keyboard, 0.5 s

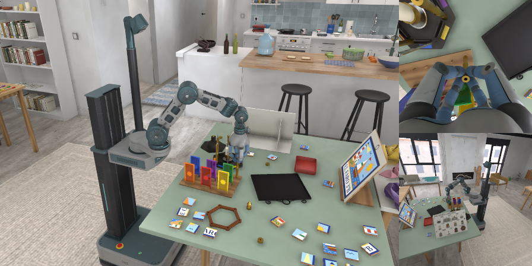R 206 868 1399, 0 100 0, 16 0 -99, 9, tips 0 -14 156, 14 0 157, 0 14 157, -14 0 158. Base. Camera 1801, 0 45 89, 100 0 0

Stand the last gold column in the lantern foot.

> a2 r34 w3 x9 index -1 0 -1 middle 0 -1 -1 ring 1 0 -1
